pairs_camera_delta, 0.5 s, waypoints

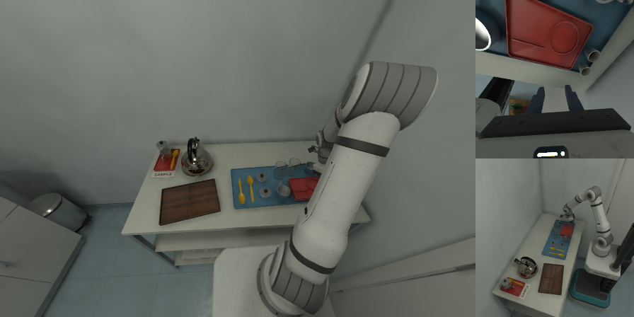R 401 114 717, 23 86 46, 88 -38 28, 41. Base. Camera 1571, 0 -69 -72

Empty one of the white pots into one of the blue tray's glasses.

position x=+108 y=+21 z=+48 rotation rx=-16.5 ry=-7.6 rz=-19.4 | base forward=+0 left=+0 turn_left=+0.0
